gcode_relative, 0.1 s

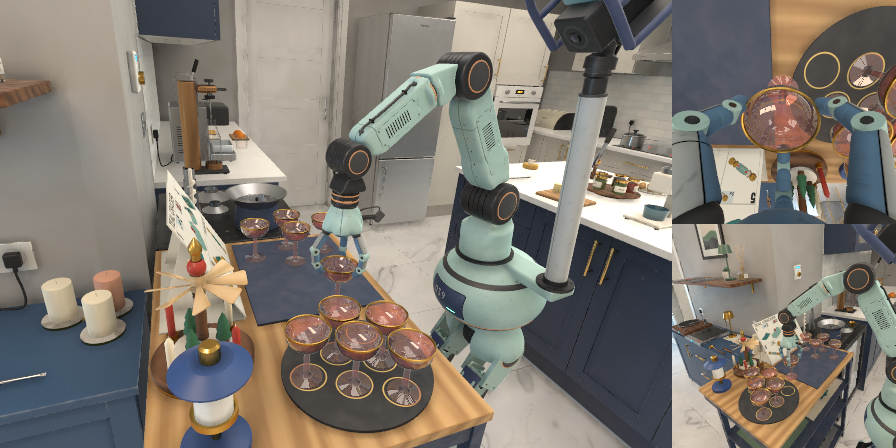R 465 82 151, 1 0 -100, 49 87 0, 78, tips 0 -51 146, 39 22 146, -39 22 147. Base. Camera 792 816 585, -36 -85 -38, -93 37 6

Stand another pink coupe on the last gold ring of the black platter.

G91 G1 X-8.5 Y15.8 Z-1.3 A0.0 B0.0 C0.0 S63.4
